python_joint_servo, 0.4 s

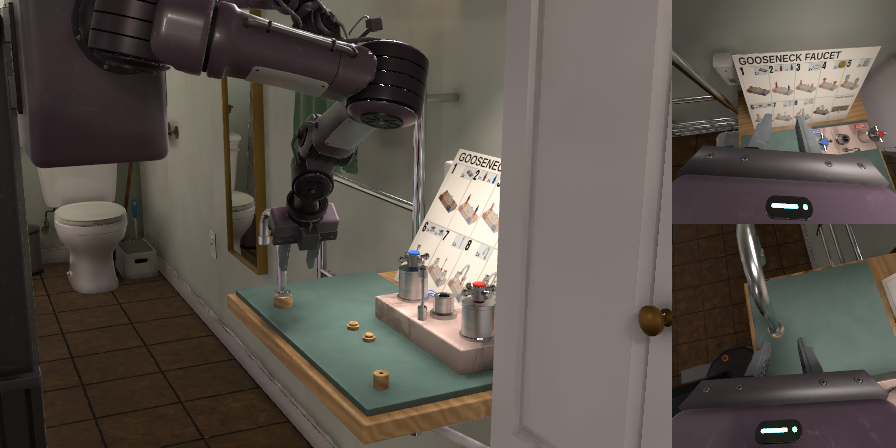R joints 76 16 -109 97 -36 -12 -102, 402 131 107, 7 54 -84, 99 -12 1, 39. L joints 104 49 -98 111 -62 -22 -44, 598 148 350, 65 -13 -75, -20 -98 -1, 34. Torso joints 882. Base. Camera -127 -1214 522, 40 89 -23, 91 -41 -1
right.servo_j([1.330, 0.281, -1.894, 1.692, -0.620, -0.214, -1.772])
right.gripper.move(0.039)
left.servo_j([1.821, 0.855, -1.706, 1.937, -1.084, -0.388, -0.762])
left.gripper.move(0.034)
torso.move(0.882)
base.move(0.000, 0.000, 0.000)

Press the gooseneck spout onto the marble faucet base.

right.servo_j([1.328, 0.202, -1.907, 1.627, -0.631, -0.150, -1.838])
left.servo_j([1.822, 0.853, -1.706, 1.937, -1.085, -0.389, -0.760])
